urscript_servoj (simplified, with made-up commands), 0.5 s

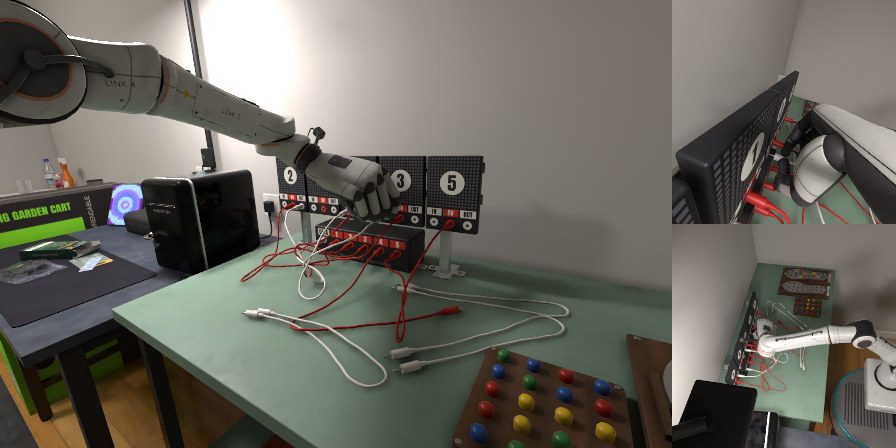R joints -10 38 67 -81 84 100, 826 -72 900, 39 -19 -90, -1 -98 20, 0, tips 24 53 154, 26 79 157, 9 64 91, -14 61 81, -31 59 73. Torso joints 328. Base. Camera 224 -402 1097, 77 58 -28, 59 -81 -6
servoj([-0.1792, 0.6704, 1.1727, -1.4120, 1.4738, 1.7470])
rq_move(255)
set_thumb([0.024, 0.053, 0.154])
set_index([0.026, 0.079, 0.157])
set_middle([0.009, 0.064, 0.091])
set_ring([-0.014, 0.061, 0.081])
set_little([-0.031, 0.059, 0.073])
set_torso([0.328])
set_base([0.000, 0.000, 0.0000])

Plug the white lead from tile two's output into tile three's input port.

servoj([-0.1783, 0.6740, 1.1667, -1.4116, 1.4744, 1.7436])
set_thumb([0.026, 0.061, 0.151])
set_index([0.028, 0.070, 0.153])
set_middle([0.009, 0.064, 0.089])
set_ring([-0.014, 0.061, 0.080])
set_little([-0.031, 0.060, 0.072])
set_base([0.000, 0.000, 0.0001])
